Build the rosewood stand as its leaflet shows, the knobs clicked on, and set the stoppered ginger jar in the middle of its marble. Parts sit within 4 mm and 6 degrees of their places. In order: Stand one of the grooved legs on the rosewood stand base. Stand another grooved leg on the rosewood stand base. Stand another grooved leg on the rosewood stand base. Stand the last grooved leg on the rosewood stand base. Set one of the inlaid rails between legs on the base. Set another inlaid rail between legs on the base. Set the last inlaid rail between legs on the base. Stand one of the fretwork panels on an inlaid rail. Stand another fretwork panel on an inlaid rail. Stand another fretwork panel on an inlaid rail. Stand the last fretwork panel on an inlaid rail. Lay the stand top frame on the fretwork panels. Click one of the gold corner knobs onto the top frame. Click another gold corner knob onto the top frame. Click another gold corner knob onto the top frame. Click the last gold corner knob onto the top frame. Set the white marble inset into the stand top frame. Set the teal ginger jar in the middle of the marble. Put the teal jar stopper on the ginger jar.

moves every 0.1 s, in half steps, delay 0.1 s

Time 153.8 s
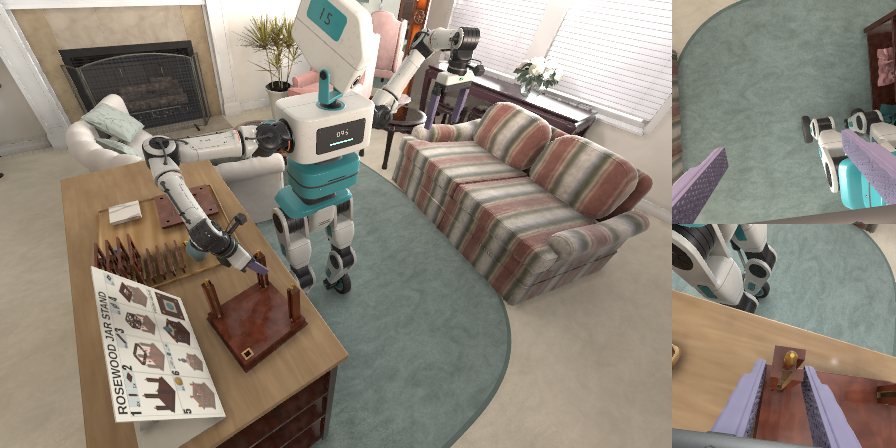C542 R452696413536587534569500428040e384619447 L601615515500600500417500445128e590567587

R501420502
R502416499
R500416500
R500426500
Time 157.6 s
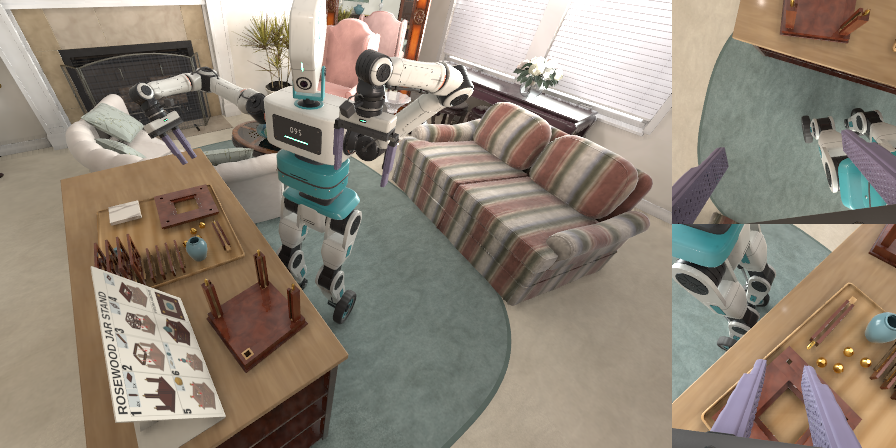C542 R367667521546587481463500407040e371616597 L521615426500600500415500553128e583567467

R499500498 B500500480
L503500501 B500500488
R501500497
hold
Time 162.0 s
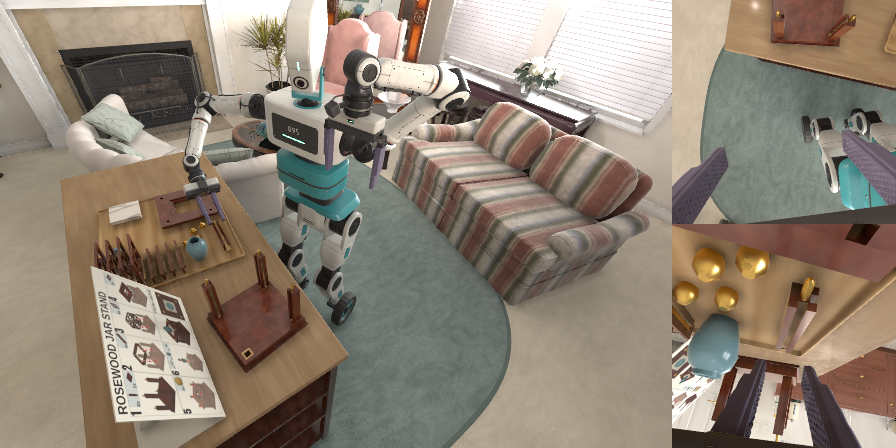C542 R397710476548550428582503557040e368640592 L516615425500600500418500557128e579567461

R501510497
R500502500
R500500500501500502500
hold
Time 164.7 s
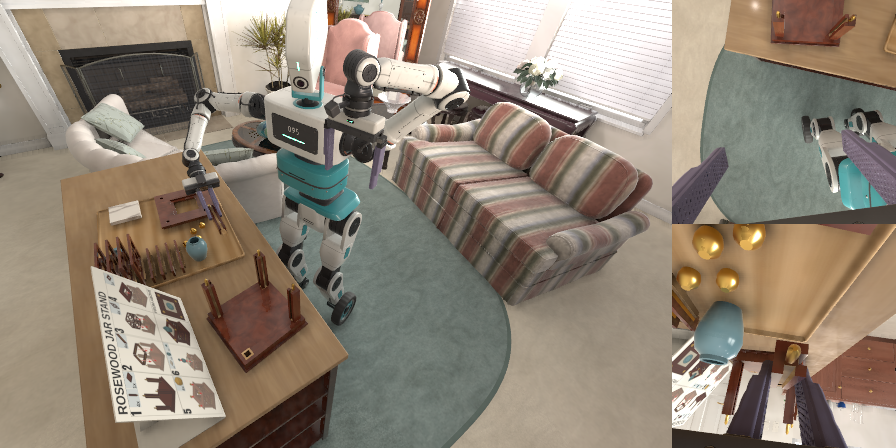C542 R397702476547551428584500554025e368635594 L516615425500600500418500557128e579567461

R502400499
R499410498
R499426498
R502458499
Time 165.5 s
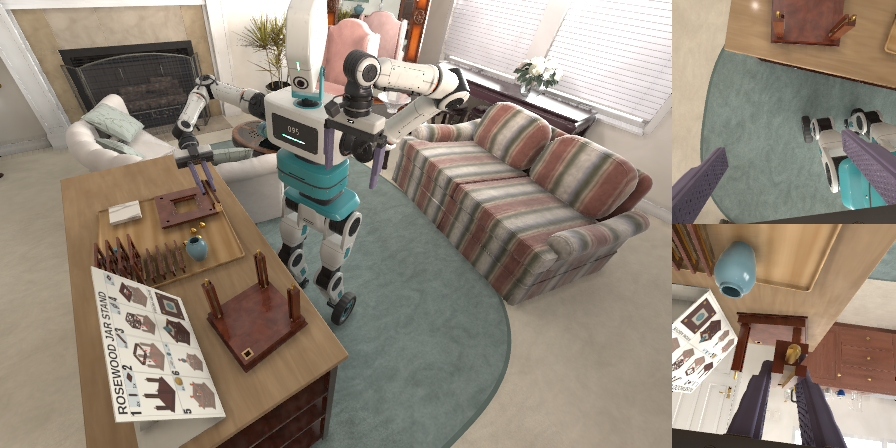C542 R397672476547550428584500555025e371624598 L516615425500600500418500557128e579567461

R500498500
B500500505
B500500514
B500500524
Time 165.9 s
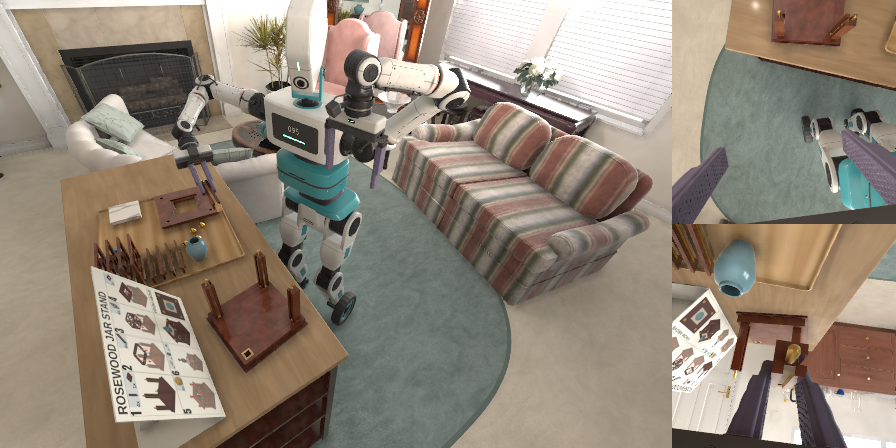C542 R398672475548550428583500555025e370624598 L517615425500600500418500557128e580567461

L502500499 B500500533
R501500497 B500500542
L503500501 B500500550
B500500557
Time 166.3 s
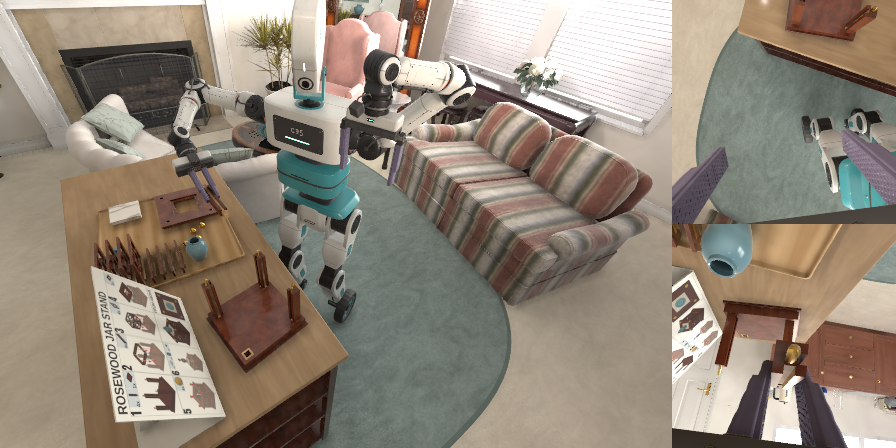C542 R405672464556550434576500565025e364624585 L529615428500600500412500547128e586567470

B500500563
B500500568
B500500572
B500500576
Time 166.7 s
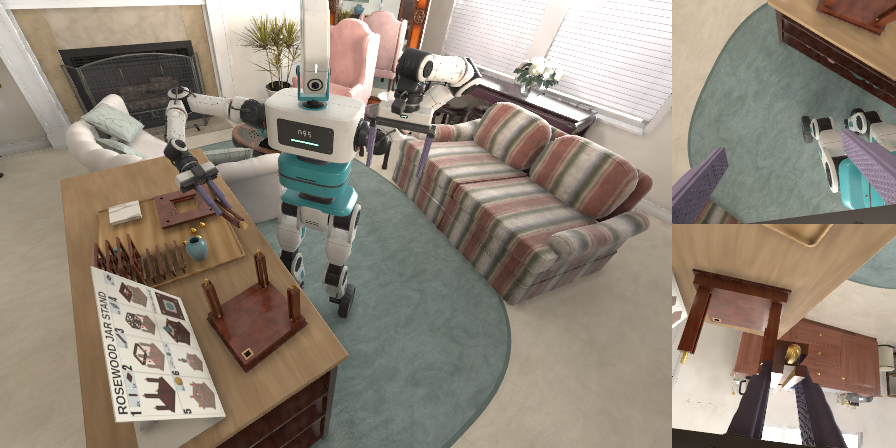C542 R418672450566550445564500577025e356624559 L547615436500600500405500531128e597568489

B500500578
B500500578
B500500578
B500500576
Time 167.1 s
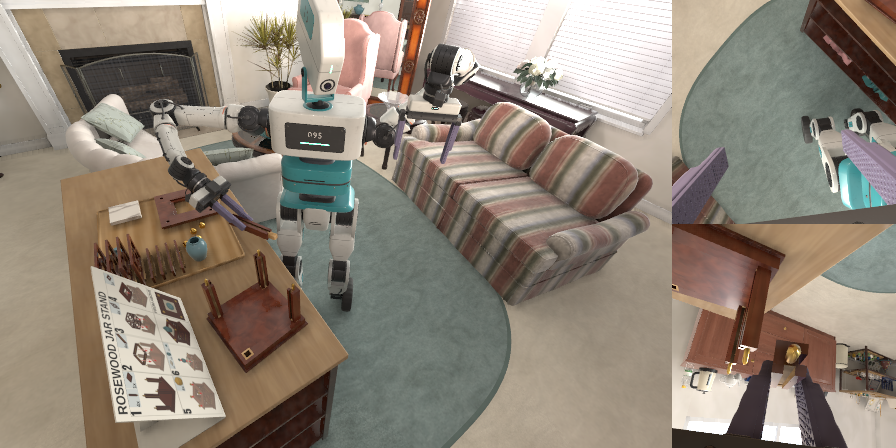C542 R443672433579550464541500591025e354624526 L570615454500600500400500504128e604568515

B500500573
B500500569
B500500564
B500500558
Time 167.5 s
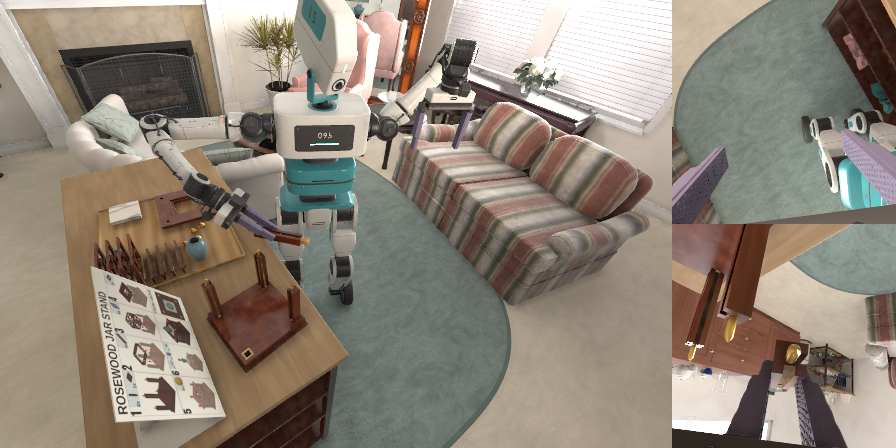C542 R466672425585550483520500598025e359624495 L586615474500600500402500482128e605568541

B500500551
B500500543
B500500534
L499500498 B500500524
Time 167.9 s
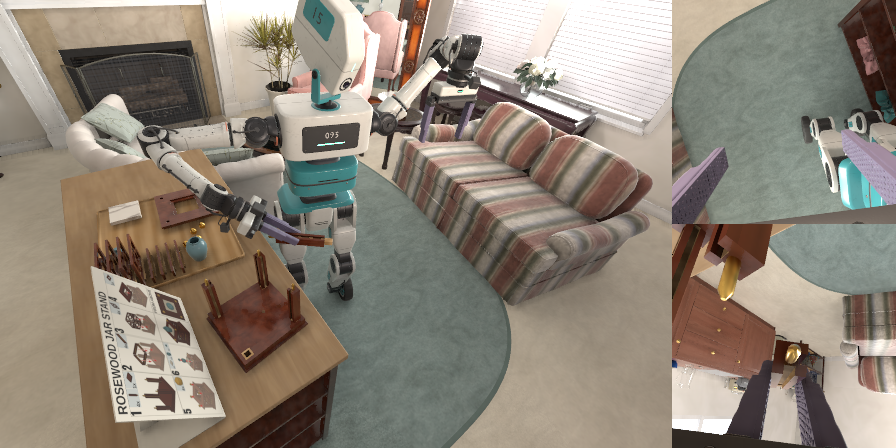C542 R483672422586550496505500600025e367624474 L594615488500600500405500468128e602568559

R498500501 B500500515
L499500498
hold
hold
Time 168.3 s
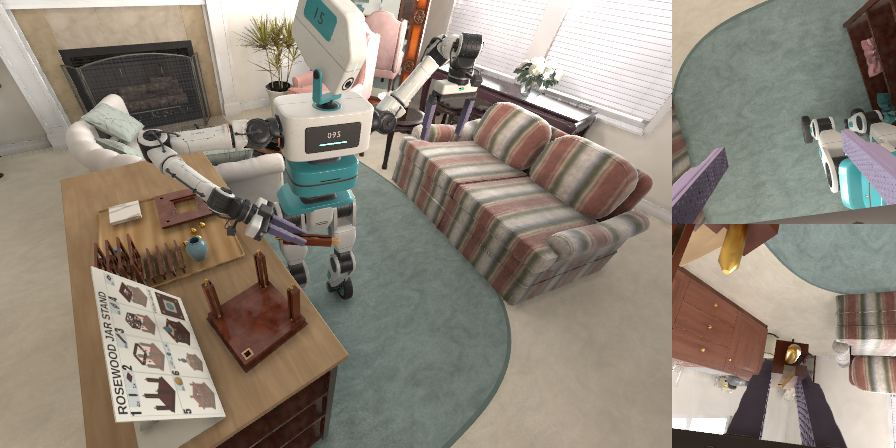C542 R487672422586550499501500600025e370624468 L595615492500600500407500464128e600567564

hold
hold
R490486476489498514500
R476470449477496530500
R468462433473494539500
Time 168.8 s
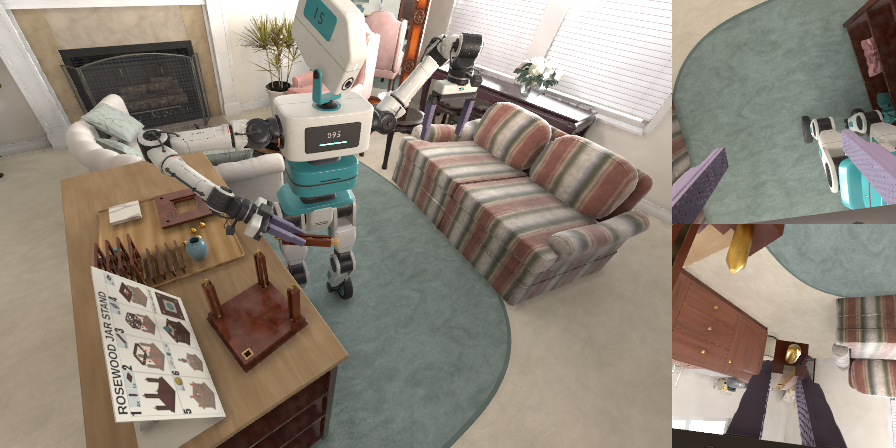C542 R486672421586552499501501600025e370625467 L595615492500600500407500464128e600567564

R467460427470494543500
R465458424470494543500
R463454425473492543500
R464454426475488547500
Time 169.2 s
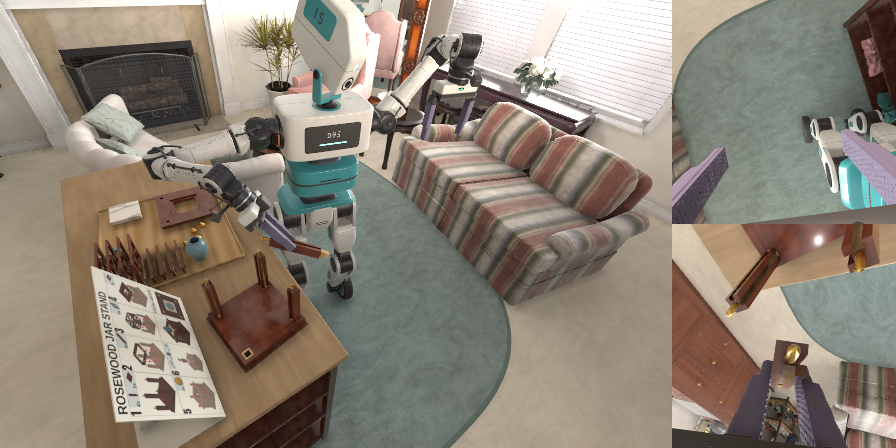C542 R478662404564576487491524597025e377634455 L595615492500600500407500464128e600567564

R464456426477488548500
R462460427480486549500
R461466430481484550500e567462443
R463488429483484549500e551452460
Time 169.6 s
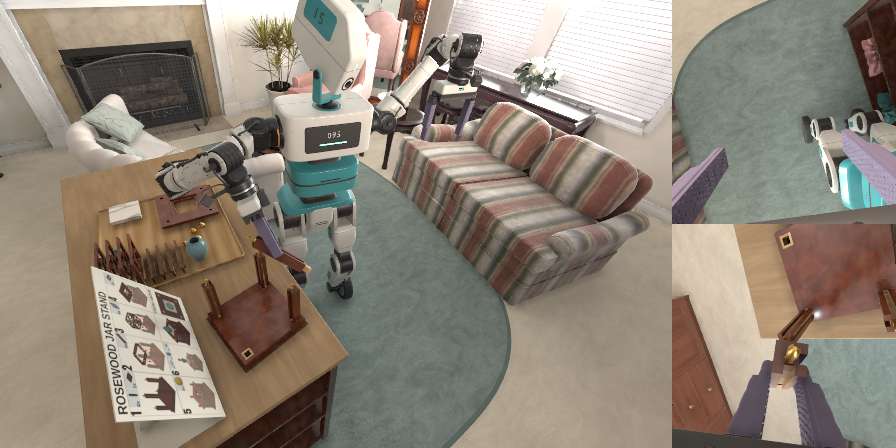C542 R470652388536590478472533590025e394634437 L595615492500600500407500464128e600567564

R463516429486484550500e540454473 Le500500500
R464550435490484546500e528474481
R465574442493486542500e524496485
R468588447493486539500
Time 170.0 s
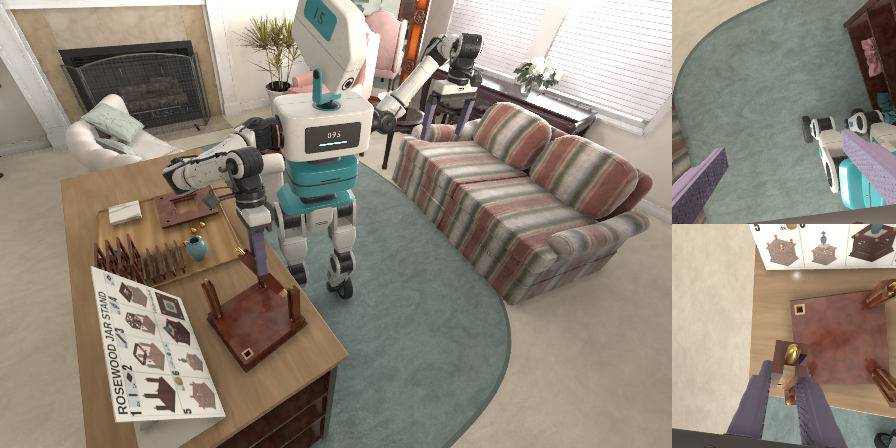C542 R462655372505595471451528582025e404625430 L595615492500600500407500464128e600567564

R471590449495486539500
R471590449500488538500
R472588451501488536500
R480578461500488530500
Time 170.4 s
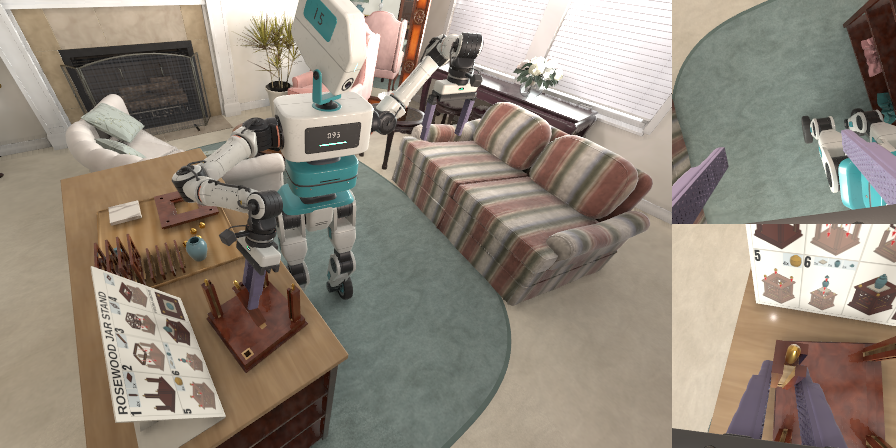C542 R455674361479592467438513577025e411629427 L595615492500600500407500464128e600567564

R483566473500492522500
R488556481501494515500
R494548488500494509500
R497530495
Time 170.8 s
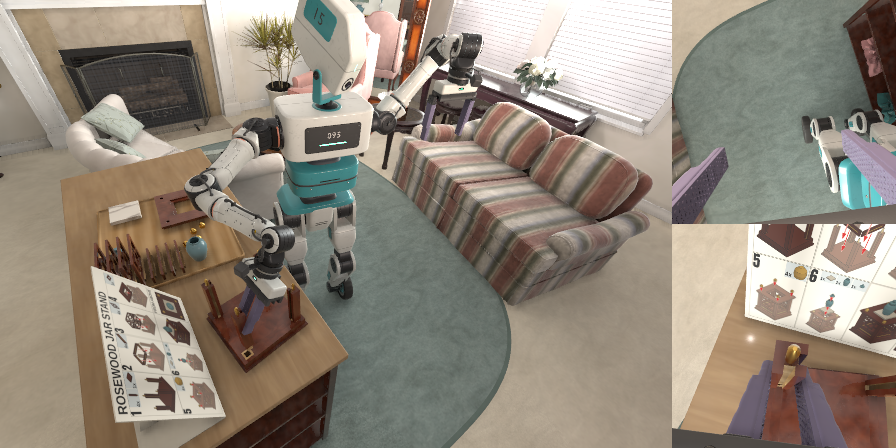C542 R451688354465587466432501573025e417634425 L595615492500600500407500464128e600567564

R499510498499500503500
hold
R501500502
hold
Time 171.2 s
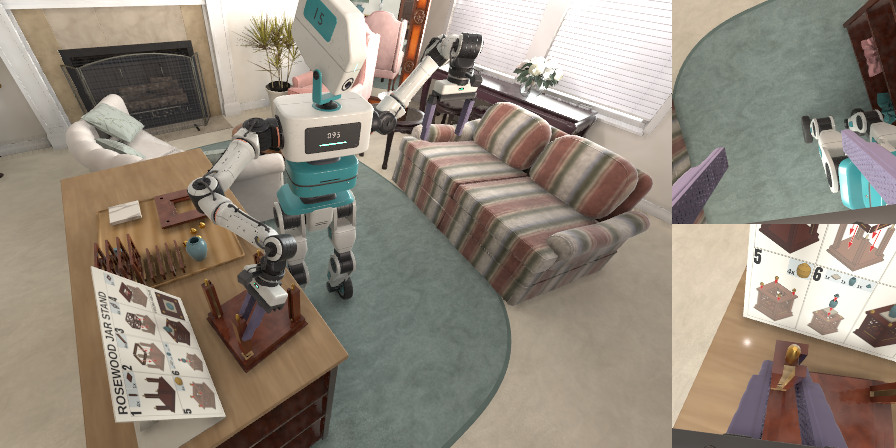C542 R450692353463586465431500573025e418636425 L595615492500600500407500464128e600567564

R501504502500498500500
R499508503
R498510501e495498503
R500510500e498496501
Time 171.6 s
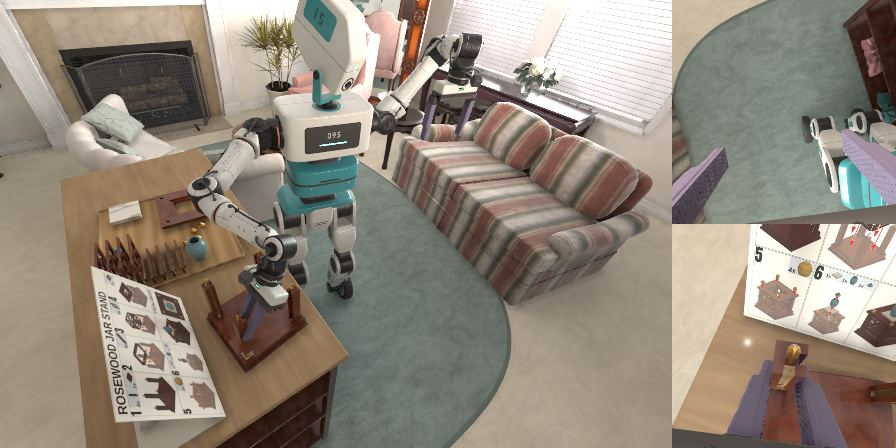C542 R451693353463586465431500572025e418636425 L595615492500600500407500464128e600567564

R500510500
R500510500
R500510500
R500510500
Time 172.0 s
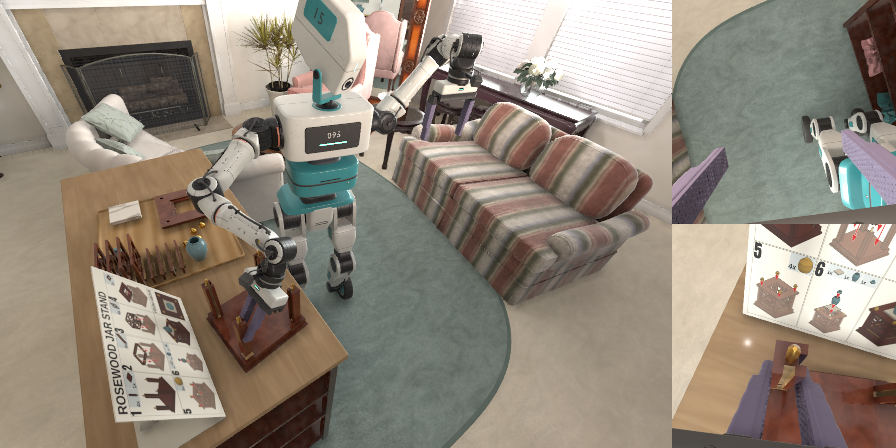C542 R450695353463586465431500572025e418636425 L595615492500600500407500464128e600567564

R500510500
R500510500
R500508500
R501508502
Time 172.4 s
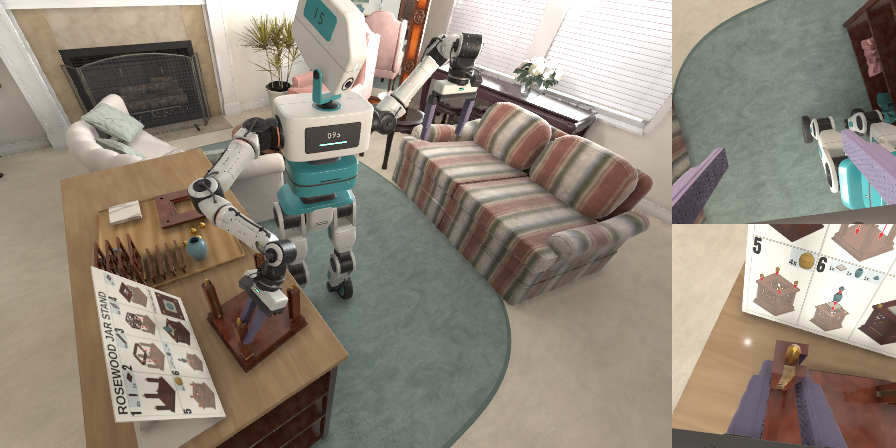C542 R450698353464586465431500572025e418637425 L595615492500600500407500464128e600567564

R501510502
R500510500
R500506500
hold
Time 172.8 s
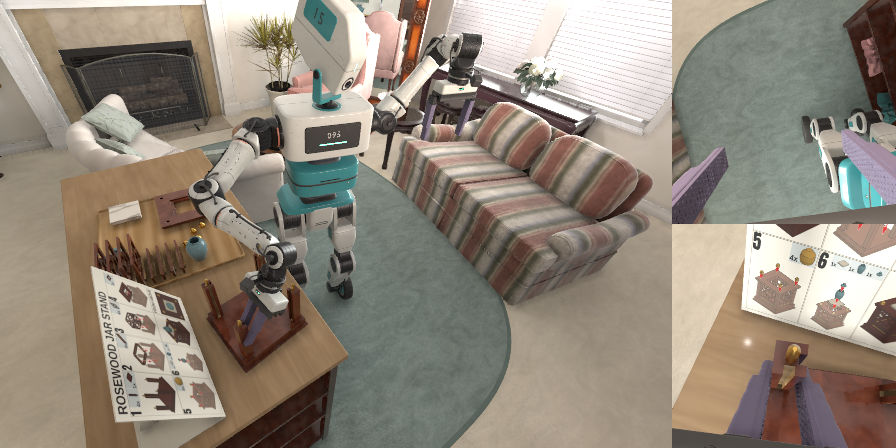C542 R450700353463586465431500572025e418638426 L595615492500600500407500464128e600567564

hold
R500504500502500499515
hold
hold
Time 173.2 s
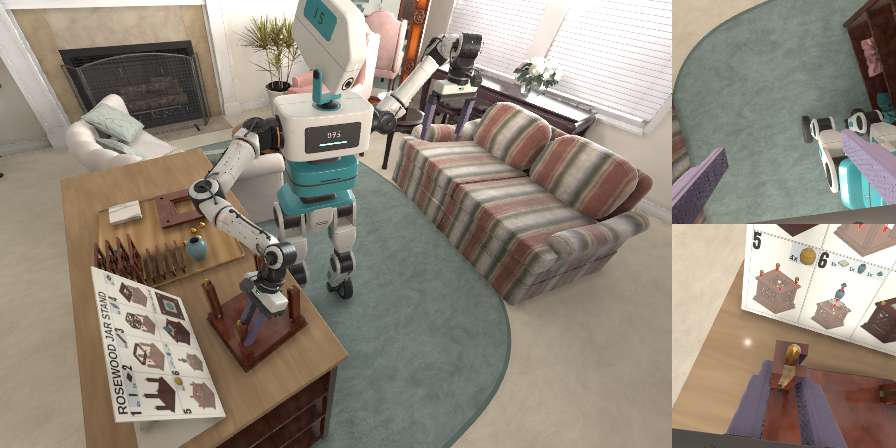C542 R450700353464586465431500572025e418638426 L595615492500600500407500464128e600567564

hold
hold
R500500500
hold
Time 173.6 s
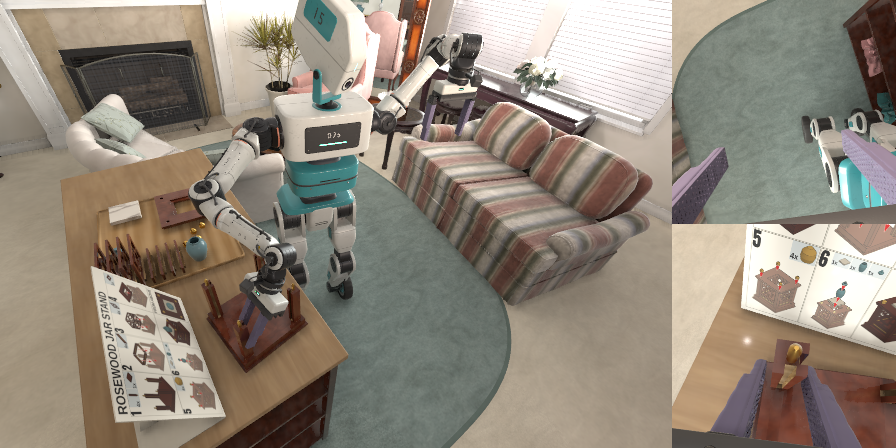C542 R450700353464587466431500572040e418638426 L595615492500600500407500464128e600567564

hold
hold
R500462500
R500424500
R500404500
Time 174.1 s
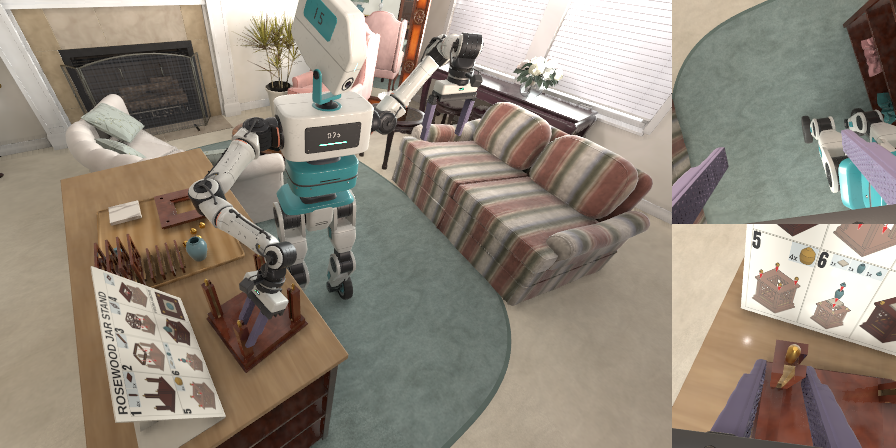C542 R450697353464587466431500572040e418637425 L595615492500600500407500464128e600567564

R498400501500500500479e498454496
R496398505501498502500
R489404513504496503500
R467430535510488502500
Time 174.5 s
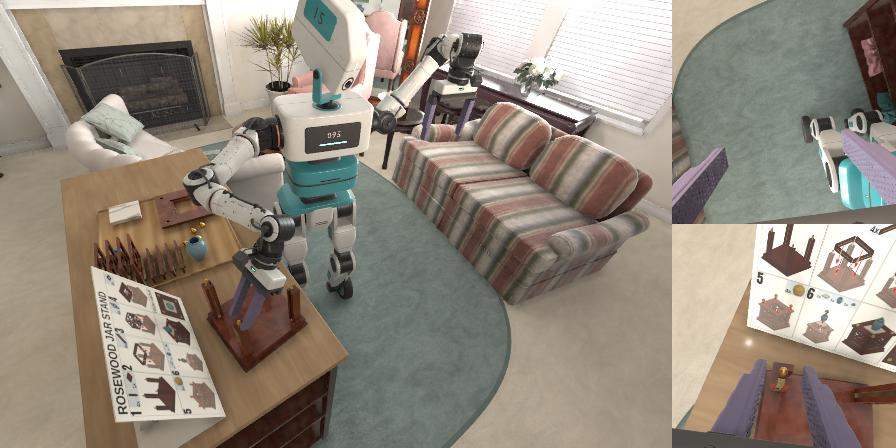C542 R450675353464586465430500571032e417628425 L595615492500600500407500464128e600567564

R445462560516478501500
R432486574519472501500
R430498577521472501500e411498551
R431504579521472501500e411494560
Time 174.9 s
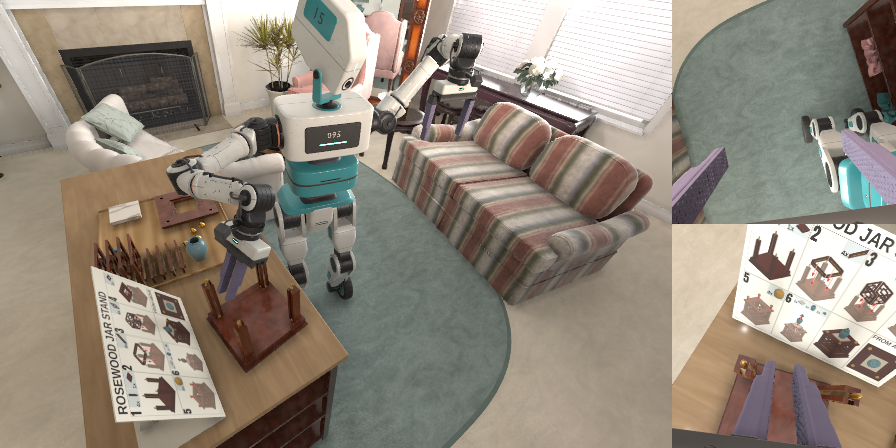C542 R440664365468589468420493560019e404625430 L595615492500600500407500464128e600567564

R431504579520470499500
R429506580520470499500
R429508580520470499500
R431514581520470499500
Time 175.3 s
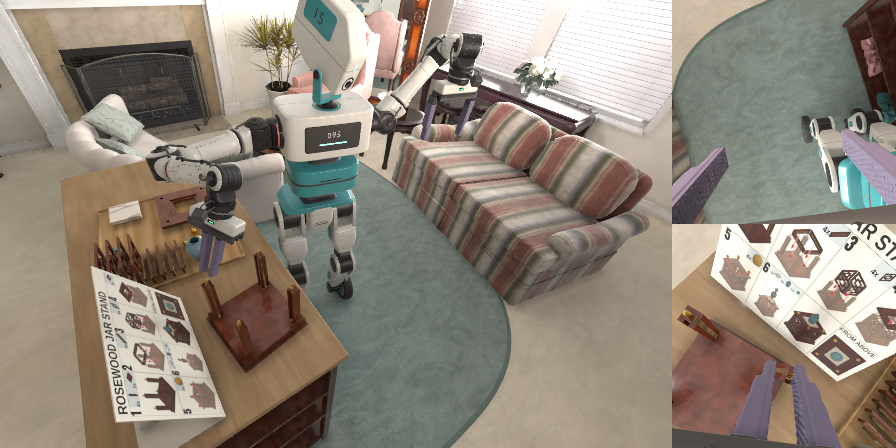C542 R426665380474593473410487541019e385624445 L595615492500600500407500464128e600567564

R431520579520470499500
R431530576517470498500
R435538574516472496500
R435540574516472496500
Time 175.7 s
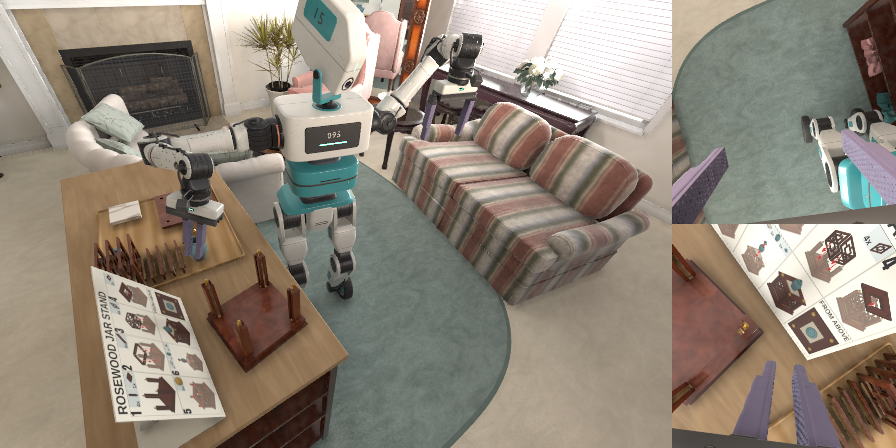C542 R409669399481596481402484514019e371624464 L595615492500600500407500464128e600567564

R437540573514470497500
R437542573513470495500e478494601
R436542572512472494500e486500600
R436542572511472494500
